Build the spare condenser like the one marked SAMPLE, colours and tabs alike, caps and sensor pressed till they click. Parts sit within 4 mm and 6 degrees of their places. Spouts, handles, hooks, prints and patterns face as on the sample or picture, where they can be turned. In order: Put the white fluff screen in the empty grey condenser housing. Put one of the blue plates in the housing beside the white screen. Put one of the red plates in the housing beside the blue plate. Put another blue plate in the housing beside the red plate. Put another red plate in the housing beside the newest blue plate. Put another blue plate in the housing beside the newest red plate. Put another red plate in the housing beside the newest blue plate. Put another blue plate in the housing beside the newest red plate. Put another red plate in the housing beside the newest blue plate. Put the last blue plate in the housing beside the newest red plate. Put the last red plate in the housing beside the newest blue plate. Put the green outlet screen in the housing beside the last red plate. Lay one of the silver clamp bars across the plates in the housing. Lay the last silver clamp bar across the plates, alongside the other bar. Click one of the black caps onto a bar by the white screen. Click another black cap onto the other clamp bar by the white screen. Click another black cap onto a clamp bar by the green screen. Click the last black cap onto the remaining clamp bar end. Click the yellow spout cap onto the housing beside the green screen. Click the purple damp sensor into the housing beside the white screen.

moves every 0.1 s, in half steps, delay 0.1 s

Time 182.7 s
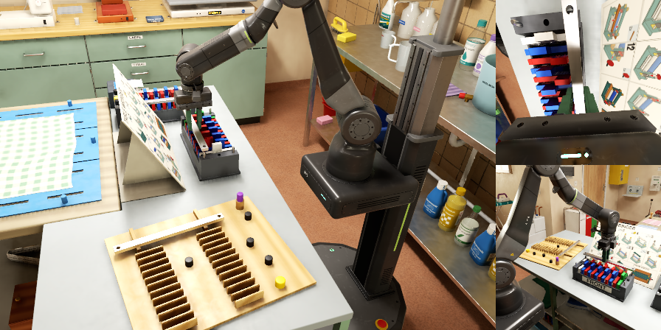C535 R459672544500600501405500468019e528554524

R503514499
R504506499
hold
hold
hold
R502506501
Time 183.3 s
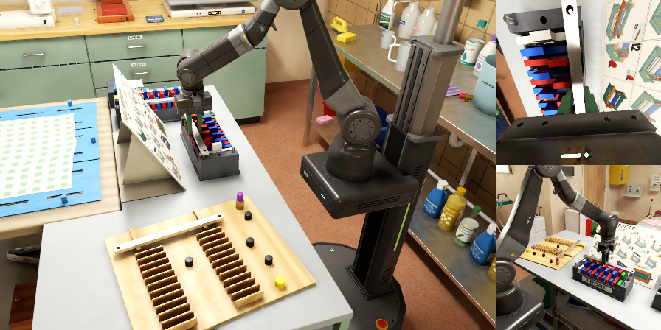C535 R459673544500600501405500468019e527554524

R503516499
R503518499
R503512499
R502504501
hold
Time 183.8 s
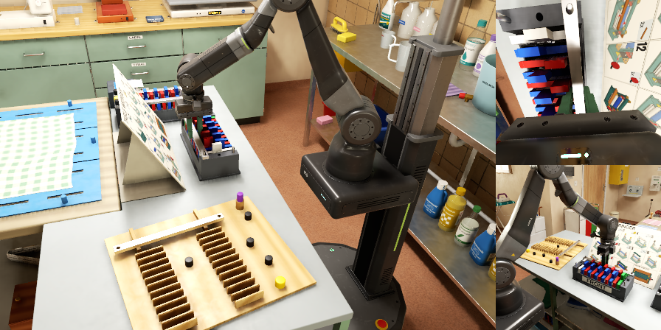C535 R459677544500600500405500468019e525556524

hold
R501498498502500501500
hold
hold
R502500501500502500510
R502498501502502501508
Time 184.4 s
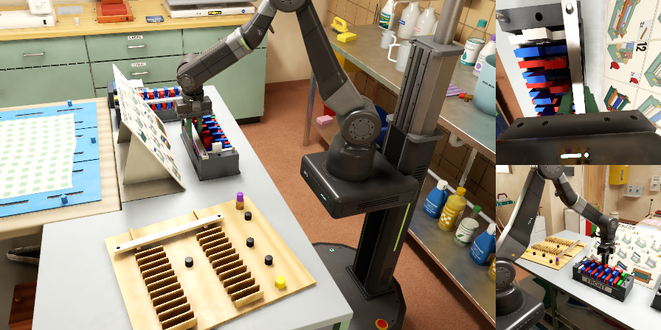C535 R459677544500600500405500468019e524556524

R502498501502500501500
hold
hold
hold
R503496499
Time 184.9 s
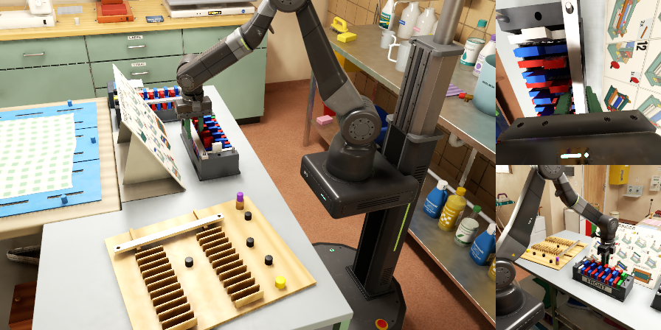C535 R459677544500600501405500468027e524556524

R503484499
R503470499
R504458495499502502500
R506456489500504500503
R506468468500512500500
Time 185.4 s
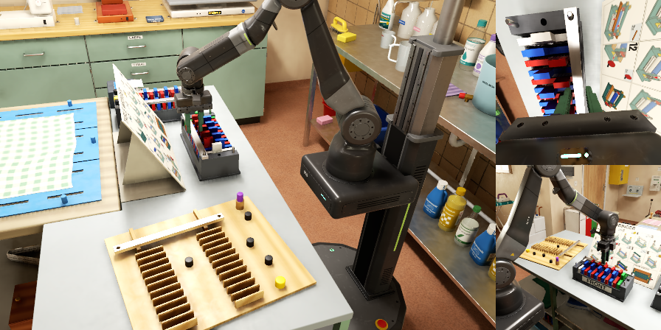C535 R459669543500600501405500469027e529553524

R509486444500522500500
R512496413500536500500
R514498391500548500500
R516498377500558500500
R518498373498562499500
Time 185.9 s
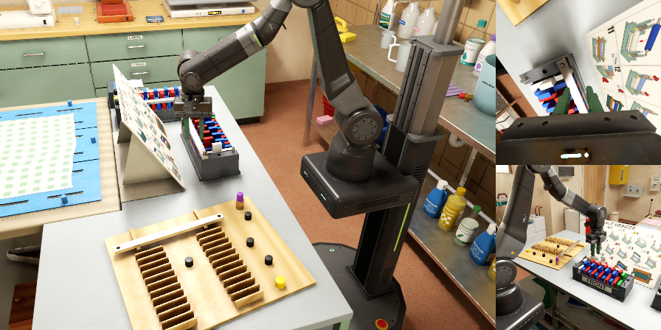C535 R462668519500600502400500506030e534551513

R517498370497564501500
R517498370497564501500
R517498370497564501500
R516500372498564499500
R518508373498564499500
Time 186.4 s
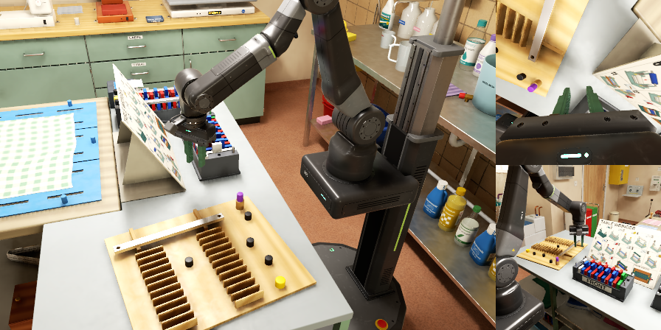C535 R466668484500600501420499560030e537552499

R516518377498560499500
R515538389497550501500
R513556407497540501500
R509562436498528499500
R505558461498516499500
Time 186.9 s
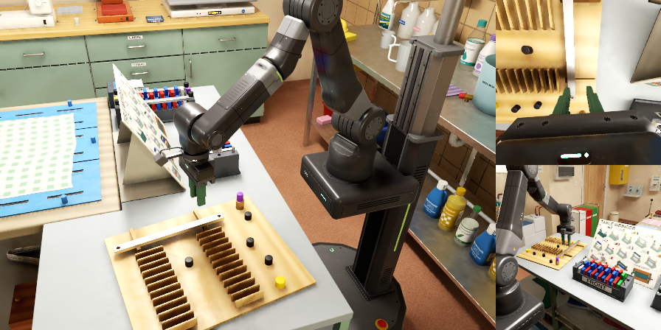C535 R469679457500600501452500588030e533559484

R503540484498508499500
R503520497
R502506501
hold
hold
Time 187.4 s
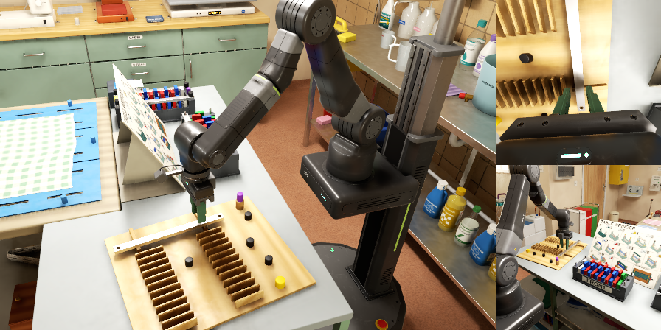C535 R469685455501600500455500589030e530562481

hold
R501498503
hold
R501498504
R500498506
R501498504
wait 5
R494498498
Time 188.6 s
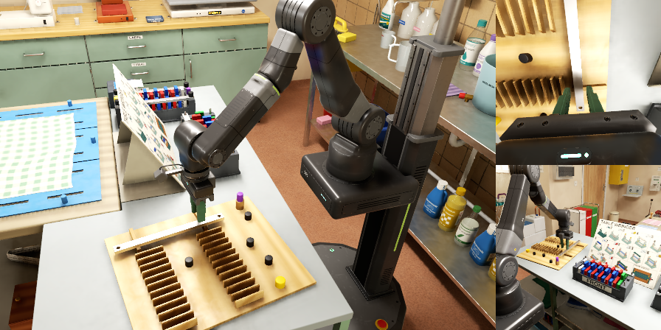C535 R469685455500600500455500589030e530562481

R482498492
R462500481
R444502473
R442512472
R453520478
